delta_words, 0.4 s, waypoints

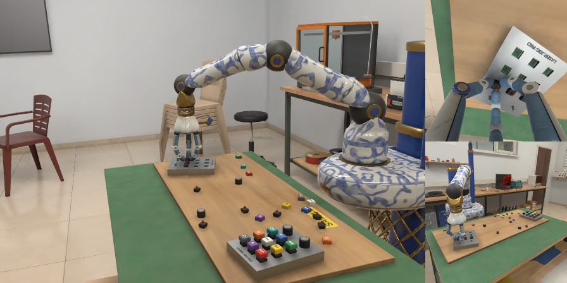R -102 411 1373, -1 100 1, -4 1 -100, 16, tips 0 -14 146, 14 8 146, -16 8 146. Base. Camera 462, -1 25 97, 100 4 0

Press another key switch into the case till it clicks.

R down 1 open 8t500496500i503502500m497502500
